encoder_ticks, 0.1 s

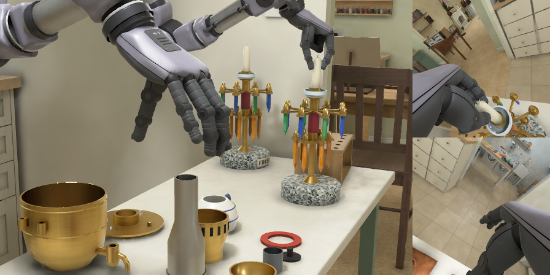R joints 25 25 86 26 -74 -2, 601 -439 332, 0 0 -100, 100 0 0, 96, tips 15 -12 123, 26 105 124, 5 106 125, -16 106 122, -40 102 103. L joints 10 16 109 -8 -90 42, 498 409 340, 3 -2 -100, -75 -67 -1, 11, tips 14 -33 124, 22 -60 125, 5 -58 125, -12 -43 56, -28 -40 50. Torso joints 767. Base. Camera 989 -1107 506, -45 86 -22, 88 47 1
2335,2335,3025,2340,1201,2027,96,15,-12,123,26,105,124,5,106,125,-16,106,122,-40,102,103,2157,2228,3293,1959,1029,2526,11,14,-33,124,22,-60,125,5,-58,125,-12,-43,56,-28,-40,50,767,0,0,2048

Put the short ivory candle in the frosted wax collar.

2335,2337,3026,2341,1199,2027,96,15,-12,123,26,105,124,5,106,125,-16,106,122,-40,102,103,2153,2218,3288,1947,1029,2519,0,14,-32,124,22,-60,125,5,-58,125,-12,-43,56,-28,-40,50,766,0,0,2048
